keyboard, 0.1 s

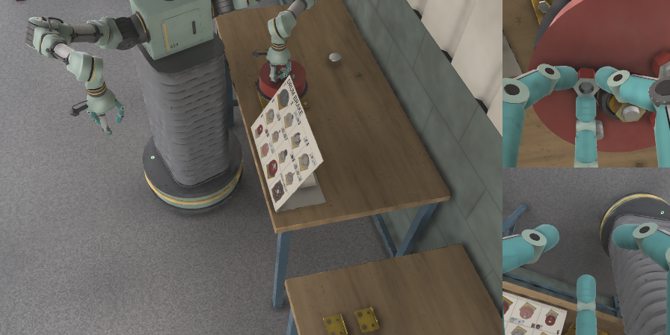R -470 1194 1090, 1 100 0, -16 0 99, 50, tips 0 -33 147, 28 16 147, -28 17 146. L 105 1368 1514, 1 100 0, -53 0 85, 17, tips 0 17 146, 15 -8 147, -14 -8 147. Base. Camera 1518, 0 80 61, 100 0 0

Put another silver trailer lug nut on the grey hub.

L> r1 q11 z2
